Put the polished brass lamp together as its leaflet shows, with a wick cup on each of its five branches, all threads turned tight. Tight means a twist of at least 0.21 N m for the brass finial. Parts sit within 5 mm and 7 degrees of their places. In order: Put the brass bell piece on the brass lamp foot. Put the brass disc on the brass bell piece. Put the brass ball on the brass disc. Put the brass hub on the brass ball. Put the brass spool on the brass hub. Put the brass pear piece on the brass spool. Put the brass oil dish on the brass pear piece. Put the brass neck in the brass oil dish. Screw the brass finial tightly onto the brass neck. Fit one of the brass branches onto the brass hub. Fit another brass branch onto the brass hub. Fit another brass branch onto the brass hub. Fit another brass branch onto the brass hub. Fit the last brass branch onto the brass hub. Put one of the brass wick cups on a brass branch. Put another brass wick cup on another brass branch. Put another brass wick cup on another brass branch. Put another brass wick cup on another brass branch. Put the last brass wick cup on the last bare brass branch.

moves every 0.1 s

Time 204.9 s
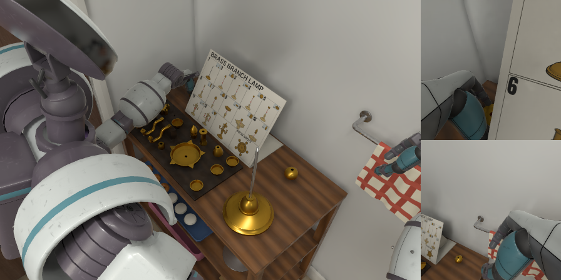C548 R604668386462586532565500576021t522529653i522587655m509554593e555672262 L480773576533594505510502401030t522477653i522408654m508446590e393739457

L500497500i503522496m500500496e497498503
L500490500t501476495i503523495m500500496
L499480501m500500496
L498473500500502500500m500500496
L493463498500503500500
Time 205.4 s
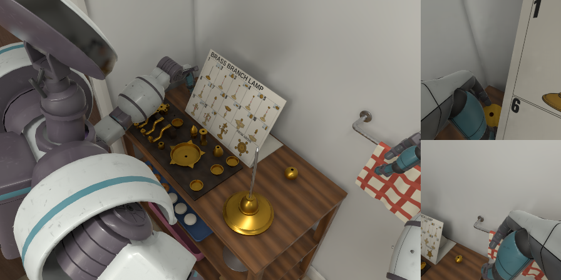C548 R605668386462586532565500576021t522529653i522587655m509554593e555672262 L479765576533594505508502400029t520476653i522408654m509446584e392738459

L486455495499505500500t503477495m500500496
L479452490499506500500
L475454481500506500500m500499497
L480459470500507500500e470497498
L490465461499508500500e475498495
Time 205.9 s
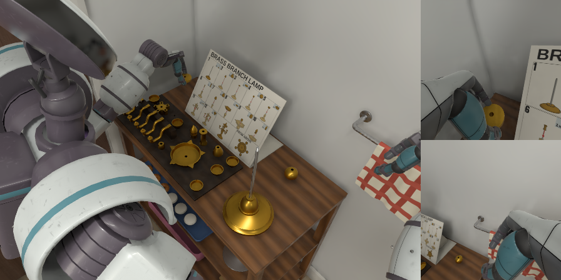C548 R604668386462586532565500576021t522529653i522587655m509554593e555672262 L470741566534594502498503400030t521476653i522408654m509445580e379736460

L502470456499508500500m500499499e484500494
L512472454499509500500
L518475453499510500500
L522476454499510500500
L524478454499511500500
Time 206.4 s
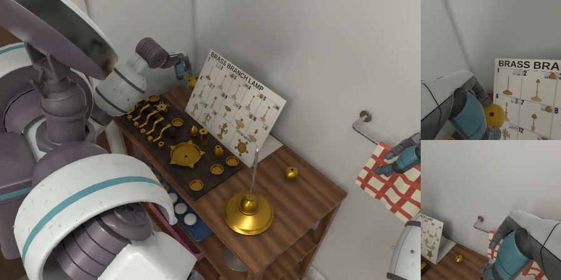C548 R604668386462586532565500576021t522529653i522587655m509554593e555672262 L478728541533594496481503402030t521476653i522408654m508444579e375737457

L526478455499512500500
L527478456499512500500
L528478456499513500500
L528478456499513500500
L528478456499514500500
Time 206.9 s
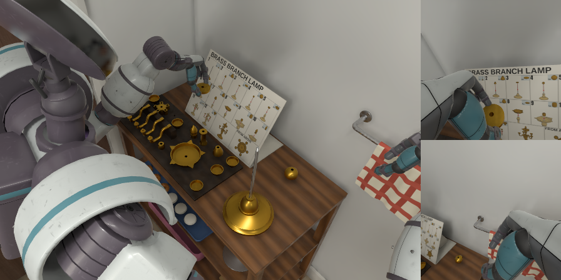C548 R604668386462587532565500576021t522530653i522587655m509554593e555672262 L492716518531594489460503408030t521476653i522408654m508444579e381736460

L529478456499515500500
L529478456499516500500
R500500500500501500500 L528478456499516500500t504477495
L527478456499517500500
L527478455499517500500
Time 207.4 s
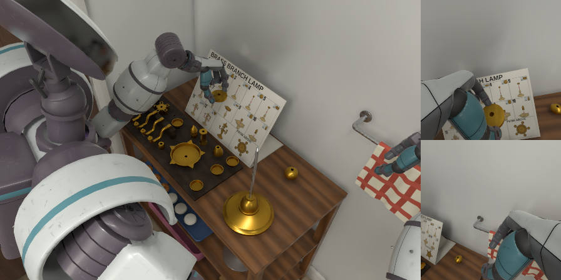C548 R604668386462587532565500576021t522529653i522587655m509554593e555672262 L507705494526594480435502424030t522476653i522408654m508444579e394734466

L527478455499518500500
L527478454499518500500
L526478454499519499500
L525478453499519499500e535491509
L524478452499519500500e529482521
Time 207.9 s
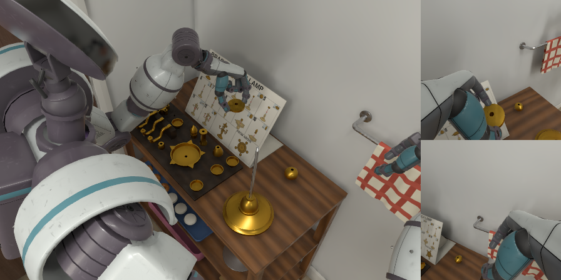C548 R605668386462587532565500576021t522530653i522587655m509554593e555672262 L521694469518594473414502449030t522476653i522408654m508444579e412730472

L523478452499520500500e524474530
L520479452499520500500e526475527
L518480451498519500500e529476522
L518481449498519500500e531478517
L515481448498519499500e536484506
